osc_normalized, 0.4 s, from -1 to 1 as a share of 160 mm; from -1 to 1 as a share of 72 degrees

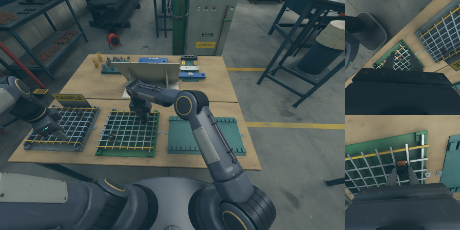R 516 191 69, 1 0 -100, -7 -100 0, 30. L 290 444 257, 0 0 -100, 71 70 0, 41. Base. Camera 46 4 723, 60 2 -80, 3 -100 0

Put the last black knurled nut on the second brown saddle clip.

[0.000, 0.001, 0.000, -0.001, 0.002, -0.635, 1.00, 0.000, 0.000, 0.000, 0.000, 0.000, 0.000, 0.26, 0.000, 0.000, 0.000]
